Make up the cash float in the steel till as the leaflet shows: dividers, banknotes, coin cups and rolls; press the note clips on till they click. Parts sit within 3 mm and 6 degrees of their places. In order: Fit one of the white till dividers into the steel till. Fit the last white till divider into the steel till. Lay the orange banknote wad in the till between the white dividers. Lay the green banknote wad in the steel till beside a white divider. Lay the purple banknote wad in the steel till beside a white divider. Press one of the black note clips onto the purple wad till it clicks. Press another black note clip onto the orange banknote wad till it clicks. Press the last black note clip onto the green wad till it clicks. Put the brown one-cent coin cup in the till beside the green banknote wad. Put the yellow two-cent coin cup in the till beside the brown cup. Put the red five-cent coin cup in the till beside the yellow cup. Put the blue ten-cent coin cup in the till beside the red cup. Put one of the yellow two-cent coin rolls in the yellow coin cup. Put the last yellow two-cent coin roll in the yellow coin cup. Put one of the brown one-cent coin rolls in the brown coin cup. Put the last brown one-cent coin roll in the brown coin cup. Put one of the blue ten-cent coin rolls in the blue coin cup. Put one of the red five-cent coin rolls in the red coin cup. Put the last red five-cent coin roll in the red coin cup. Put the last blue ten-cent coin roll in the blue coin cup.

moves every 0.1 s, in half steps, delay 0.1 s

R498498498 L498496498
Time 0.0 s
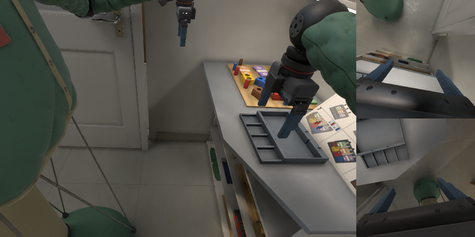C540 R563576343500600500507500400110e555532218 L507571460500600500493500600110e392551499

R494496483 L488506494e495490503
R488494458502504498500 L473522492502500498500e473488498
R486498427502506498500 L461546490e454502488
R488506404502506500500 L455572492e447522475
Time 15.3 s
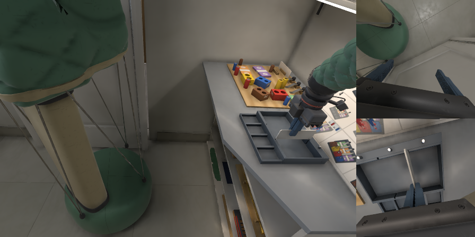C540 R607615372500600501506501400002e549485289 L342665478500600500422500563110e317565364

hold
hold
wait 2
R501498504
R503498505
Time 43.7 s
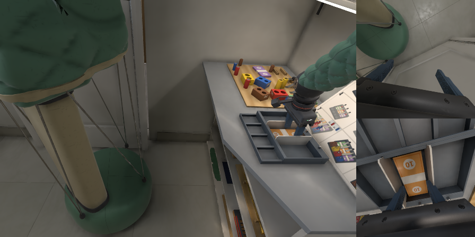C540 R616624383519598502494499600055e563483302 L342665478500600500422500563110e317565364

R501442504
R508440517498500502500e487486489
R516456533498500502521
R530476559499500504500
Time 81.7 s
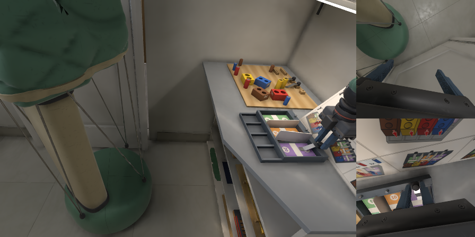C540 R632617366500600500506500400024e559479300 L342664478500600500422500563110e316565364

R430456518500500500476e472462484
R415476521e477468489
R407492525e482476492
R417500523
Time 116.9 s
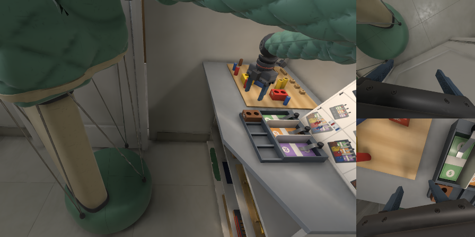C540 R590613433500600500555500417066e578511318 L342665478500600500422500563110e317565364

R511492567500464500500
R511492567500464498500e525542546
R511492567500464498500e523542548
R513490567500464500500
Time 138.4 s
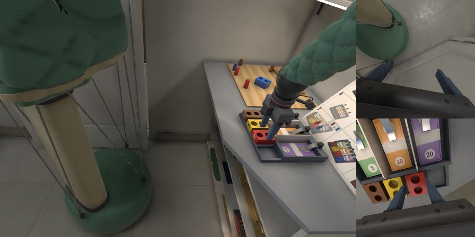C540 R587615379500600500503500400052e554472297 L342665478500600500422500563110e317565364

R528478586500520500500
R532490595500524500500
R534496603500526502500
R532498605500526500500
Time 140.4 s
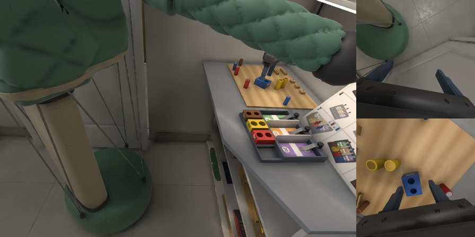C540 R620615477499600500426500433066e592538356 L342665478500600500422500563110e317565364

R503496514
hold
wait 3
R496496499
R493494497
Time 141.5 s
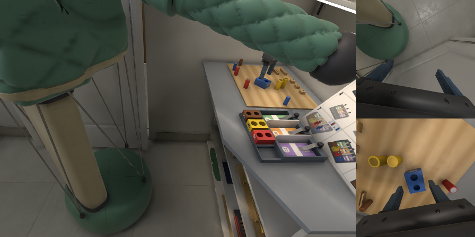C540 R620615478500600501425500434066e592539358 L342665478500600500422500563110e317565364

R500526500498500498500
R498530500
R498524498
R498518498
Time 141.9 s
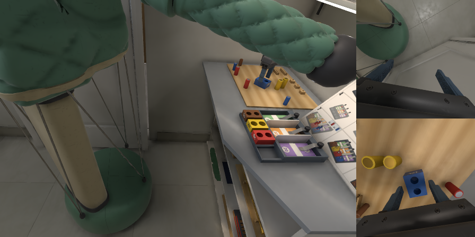C540 R620621478500600500425500434066e592541359 L342665478500600500422500563110e317565364

R498510498
R498502498
hold
R498496500500500500460
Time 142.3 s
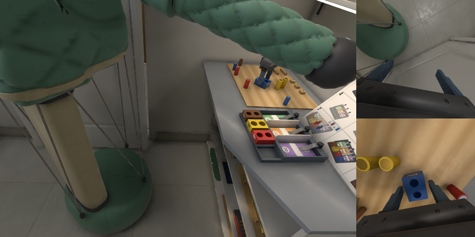C540 R620623478500600499425500434066e591542359 L342665478500600500422500563110e317565364

R498496500500500500460
R498496500500500500460
R498496500500500500460
R498496500500500500490
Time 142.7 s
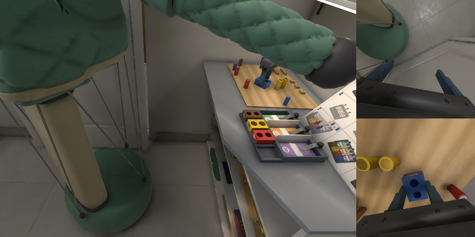C540 R620623478500600499425500434049e591542359 L342665478500600500422500563110e317565364

R498496498500500500490
R496496499500500500490
hold
R498496500
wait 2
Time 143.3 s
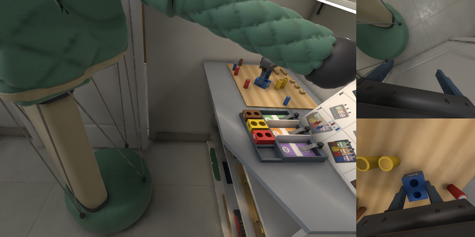C540 R620623478500600499425500434049e591542359 L342665478500600500422500563110e317565364

hold
R494476493
R492456481500496500500
R485458454500490500500
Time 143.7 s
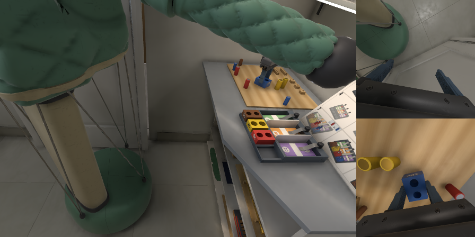C540 R620620477500600499425500434049e591541358 L342665478500600500422500563110e317565364

R477470427500484500500
R473478410502480500500e483442418
R469480400500478500500
R469482398500478502500
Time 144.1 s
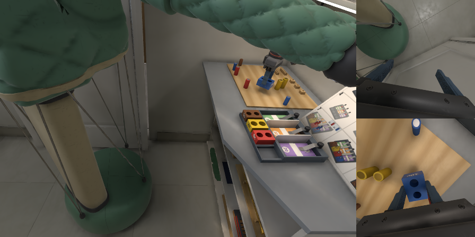C540 R614614458501600500436501423049e588528340 L342665478500600500422500563110e317565364

R469484400500478502500
R471484398500478500500
R470484396500476500500
R469482400500476502500
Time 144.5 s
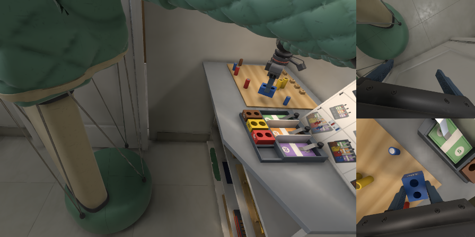C540 R608611436501600501450501414049e580514322 L342665478500600500422500563110e317565364

R469482398498478500500
R469482398498478500500
R470484396500478500500
R470484396500478500500
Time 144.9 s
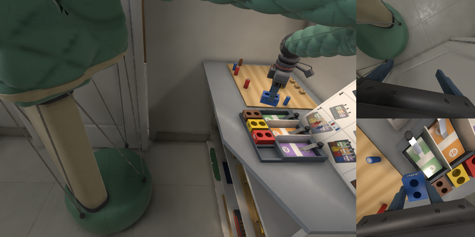C540 R602608414501600501465501406049e569495307 L342665478500600500422500563110e317565364

R469488400500478502500e443424449
R469492400498476500500e445426457
R471496400498476500500e447426465
R471498398500478500500e443426468
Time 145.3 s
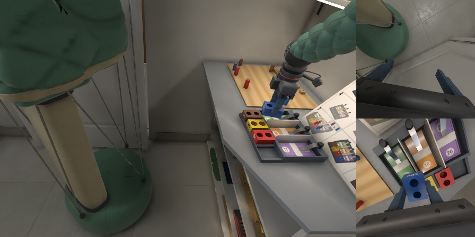C540 R595607392500600500482500402049e557478298 L342665478500600500422500563110e317565364

R472496402500478500500e444432472
R472496402498478500500e445436476
R473500410498480500500
R477506425500484500500
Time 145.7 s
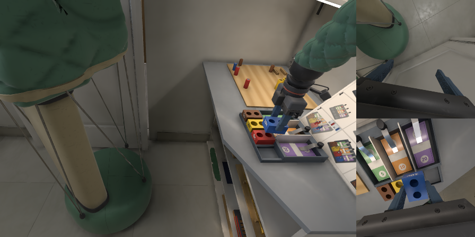C540 R590607371500600500498500400049e546464293 L342665478500600500422500563110e317565364

R482510438500486500500
R489512459498490500500
R494510475498494500500
R497506488
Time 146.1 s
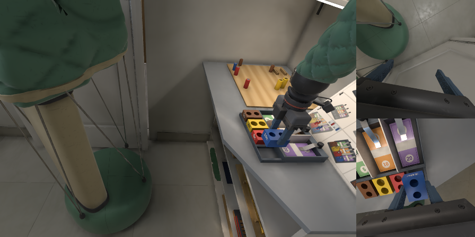C540 R587610360500600500506500400049e542460292 L342665478500600500422500563110e317565364

hold
hold
hold
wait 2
R501498506
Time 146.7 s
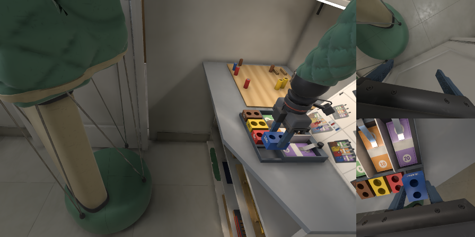C540 R587610360500600500506500400049e542460292 L342665478500600500422500563110e317565364

R503500505
hold
hold
hold
R498508502
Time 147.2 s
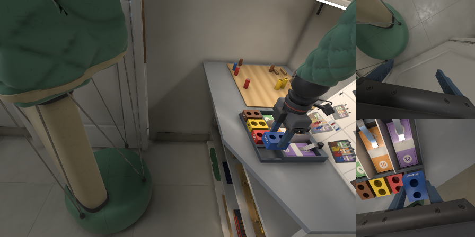C540 R587611360500600500506500400049e542460292 L342665478500600500422500563110e317565364

R498522500
R500524502
R500524502
R500536502
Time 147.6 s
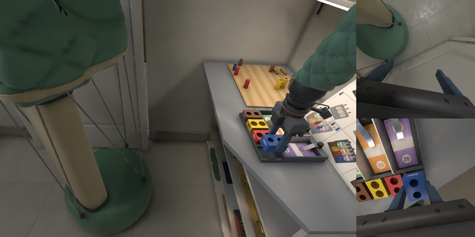C540 R587615360500600500506500400049e545463293 L342665478500600500422500563110e317565364

R498548502e526538504
R498536502
R500516502
hold
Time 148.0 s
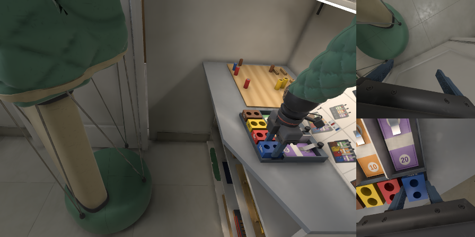C540 R587624360500600500506500400049e549469294 L342664478500600500422500563110e317565364

hold
hold
hold
R500498502500500500510
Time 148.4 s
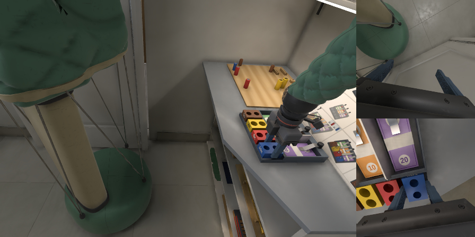C540 R587624360500600500506500400049e549469294 L342665478500600500422500563110e317565364

R498498502500500500503
R498498502
hold
hold
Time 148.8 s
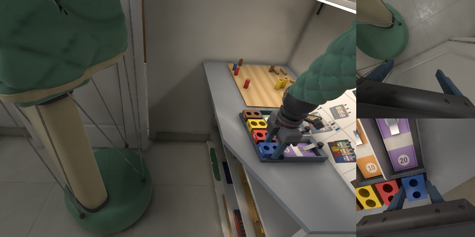C540 R587624360500600500506500400052e549469294 L342665478500600500422500563110e317565364

hold
hold
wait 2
R501470506
R505446513
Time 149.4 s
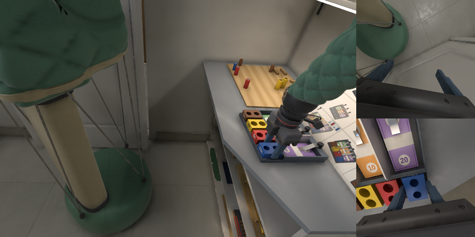C540 R587623360500600500506500400052e548467294 L342665478500600500422500563110e317565364

R515448538
R527464564500500500489
R538478584
R544486595
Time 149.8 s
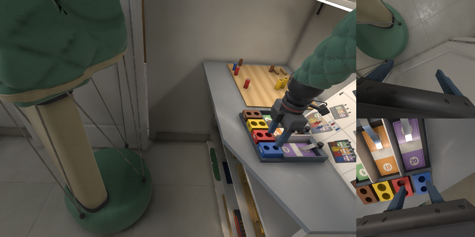C540 R591614369500600500506500400052e550469295 L342665478500600500422500563110e317565364

R543490599e545566518
R543492601
R543494601
R543496597
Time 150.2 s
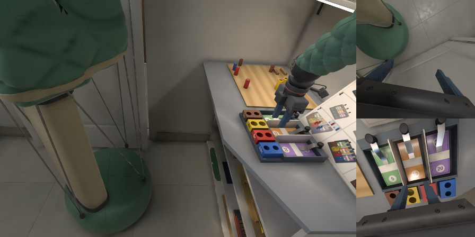C540 R601612390500600500506500400041e561483300 L342664478500600500422500563110e317565364

R543496601
R543496599
R543496601
R545494598
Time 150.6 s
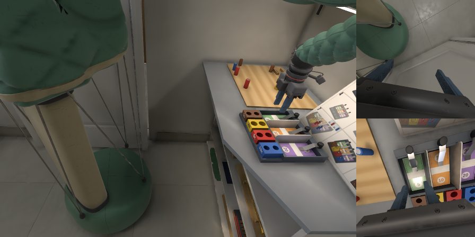C540 R611612411500600500506500400041e572499310 L342665478500600500422500563110e317565364

R545494597
R543494599
R543494597
R543494597
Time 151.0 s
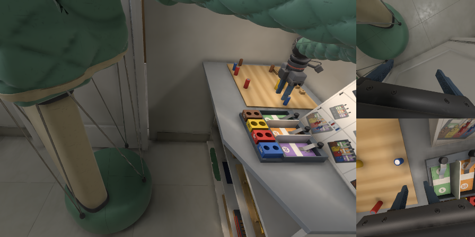C540 R621611432500600500506500400041e581515324 L342665478500600500422500563110e317565364

R542494595e536560576
R540494595e535552582
R540492594
R538494588
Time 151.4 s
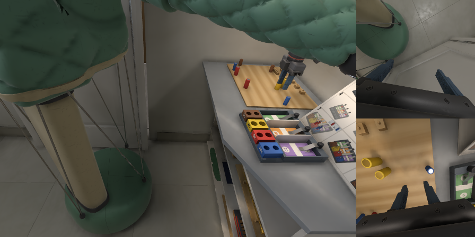C540 R630610453500600500506500400041e589528341 L342665478500600500422500563110e317565364

R531494573
R526494562
R518494541
R510494526
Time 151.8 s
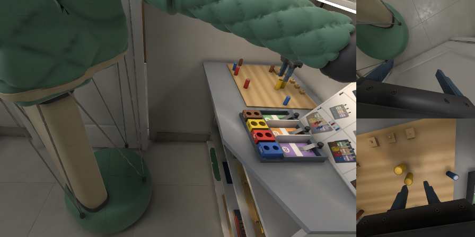C540 R637610468500600500506500400041e592534354 L342665478500600500422500563110e317565364

R503494512
R499496504
hold
hold
